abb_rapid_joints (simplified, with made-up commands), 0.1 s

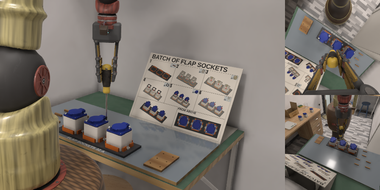R joints -23 11 29 88 0 51 -12, 557 228 250, 0 0 -100, -58 81 0, 31. Torso joints 280. Camera -309 -507 559, 79 53 -31, 57 -82 5
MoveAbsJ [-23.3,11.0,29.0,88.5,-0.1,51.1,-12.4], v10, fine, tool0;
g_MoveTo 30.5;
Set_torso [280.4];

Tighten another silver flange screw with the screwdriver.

MoveAbsJ [-23.3,11.2,29.1,88.4,-0.2,51.0,16.9], v20, fine, tool0;
g_MoveTo 21.6;
